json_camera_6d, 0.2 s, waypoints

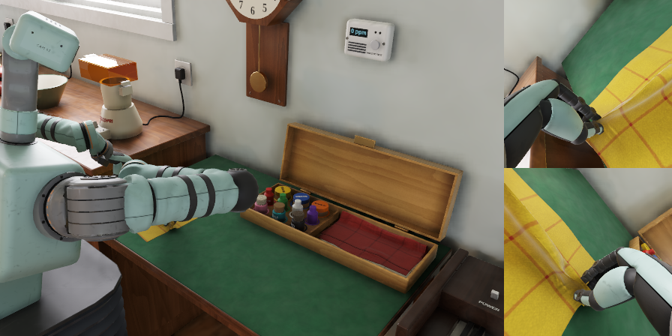R -228 145 1298, 0 89 45, 66 -34 67, 6, tips 13 31 104, 18 49 105, 3 49 105. L -371 44 1397, 0 89 45, -66 34 -67, 0, tips 14 -29 104, 18 -40 105, 3 -38 105. Base. Camera 733, 0 -89 -45
{"right": {"position": [-0.228, 0.145, 1.298], "rotation": [-0.752, -0.299, 0.588, 0.659, -0.335, 0.673], "gripper": 0.006, "thumb": [0.013, 0.031, 0.104], "index": [0.018, 0.049, 0.105], "middle": [0.003, 0.049, 0.105]}, "left": {"position": [-0.371, 0.044, 1.397], "rotation": [0.750, 0.297, -0.590, -0.661, 0.336, -0.671], "gripper": 0.000, "thumb": [0.014, -0.029, 0.104], "index": [0.018, -0.040, 0.105], "middle": [0.003, -0.038, 0.105]}, "base": [0.000, 0.000, 0.000]}

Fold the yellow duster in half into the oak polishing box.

{"right": {"position": [-0.228, 0.143, 1.297], "rotation": [-0.752, -0.299, 0.588, 0.660, -0.335, 0.673], "gripper": 0.020, "thumb": [0.013, 0.025, 0.104], "index": [0.018, 0.055, 0.105], "middle": [0.003, 0.054, 0.105]}, "left": {"position": [-0.371, 0.044, 1.397], "rotation": [0.750, 0.297, -0.591, -0.661, 0.336, -0.671], "gripper": 0.000, "thumb": [0.017, -0.062, 0.087], "index": [0.014, -0.017, 0.092], "middle": [0.005, -0.026, 0.098]}, "base": [0.000, 0.000, 0.000]}
